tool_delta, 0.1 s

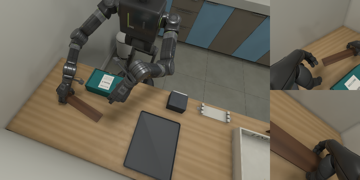R -400 906 426, -3 100 0, -52 -2 -85, 62, tips 15 7 125, 23 84 125, 6 83 125, -10 42 59, -22 41 53. L -68 655 339, -26 90 35, 51 -18 84, 36, tips 15 -21 125, 23 -73 125, 6 -72 125, -10 -40 66, -21 -39 60. Base. Camera 1772, 6 87 48, 100 -7 0

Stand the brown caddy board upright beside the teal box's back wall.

R501500493500497500492t501506501i500497500m500497500r500500500l500500500 L500500500500500500499t500500500m500501500r500500500l500500500 B500500500
